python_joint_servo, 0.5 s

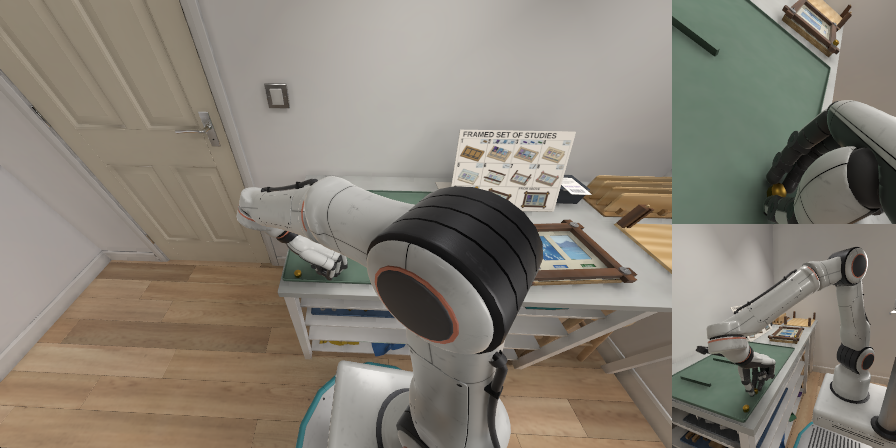R joints -52 14 107 -59 106 109, 402 259 26, 0 -1 -100, 11 -99 1, 12, tips 22 49 177, 34 81 178, 9 83 178, -14 57 90, -30 56 81. Torso joints 340. Base. Camera 21 170 609, 70 10 -71, 15 -99 0
arm.servo_j([-0.905, 0.241, 1.871, -1.027, 1.854, 1.907])
arm.gripper.move(0.012)
arm.move_thumb(0.022, 0.049, 0.177)
arm.move_index(0.034, 0.081, 0.178)
arm.move_middle(0.009, 0.083, 0.178)
arm.move_ring(-0.014, 0.057, 0.090)
arm.move_little(-0.030, 0.056, 0.081)
torso.move(0.340)
base.move(0.000, 0.000, 0.000)

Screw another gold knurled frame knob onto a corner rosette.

arm.servo_j([-0.905, 0.212, 1.840, -1.068, 1.934, 1.842])
arm.gripper.move(0.000)
arm.move_thumb(0.023, 0.064, 0.173)
arm.move_index(0.033, 0.076, 0.176)
arm.move_middle(0.009, 0.075, 0.176)
arm.move_ring(-0.014, 0.058, 0.082)
arm.move_little(-0.030, 0.058, 0.075)
